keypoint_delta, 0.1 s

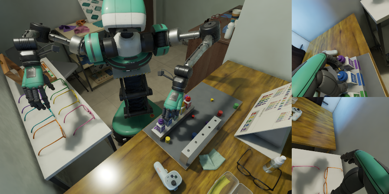R -443 429 457, 0 100 0, 22 0 -98, 96, tips 15 -12 123, 21 106 124, 4 106 125, -13 107 122, -28 104 102. L 82 584 459, 0 100 0, 48 0 88, 32, tips 15 -24 124, 24 -71 126, 6 -70 125, -10 -40 66, -22 -39 59. Base. Camera 706, -4 70 71, 100 5 0

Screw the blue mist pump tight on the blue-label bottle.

R500500500 L498500501481501510519501489t500501500m500499500r500500499l500500499 B500500500
